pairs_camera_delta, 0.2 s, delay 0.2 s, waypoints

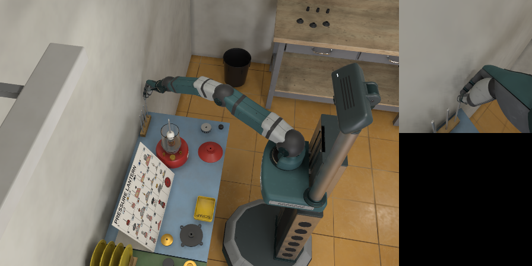R -292 -199 2060, -47 63 62, -31 -77 55, 0, tips 15 39 125, 16 56 126, 6 43 69. Base. Camera 1763, 0 -58 -81

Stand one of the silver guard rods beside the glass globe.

position x=+59 y=+13 z=-49 rotation rx=-0.3 ry=+0.0 rz=-0.2 grip=+1 thumb thumb_x=+0 thumb_y=+7 thumb_z=-2 index index_x=+1 index_y=-7 index_z=-2 middle middle_x=+0 middle_y=+0 middle_z=+0 | base forward=+0 left=+0 turn_left=+0.0
